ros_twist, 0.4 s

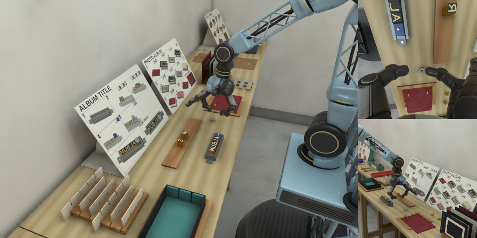R 498 -15 87, 8 3 -100, 100 -2 8, 37, tips 0 -32 158, 30 124 157, 0 29 160, -30 125 157. Base. Camera 208 931 681, 38 -75 -54, -90 -44 0

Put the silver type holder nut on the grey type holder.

twist: {linear: {x: 0.058, y: -0.103, z: -0.056}, angular: {x: -0.03, y: 0.17, z: -0.17}}
gripper: {position: 0.031}
thumb: {thumb_x: 0.000, thumb_y: 0.008, thumb_z: -0.017}
index: {index_x: 0.000, index_y: 0.001, index_z: -0.001}
middle: {middle_x: 0.000, middle_y: -0.012, middle_z: -0.003}
ring: {ring_x: 0.000, ring_y: -0.003, ring_z: 0.004}
cmd_vel: {linear: {x: 0.000, y: 0.000}, angular: {z: 0.000}}
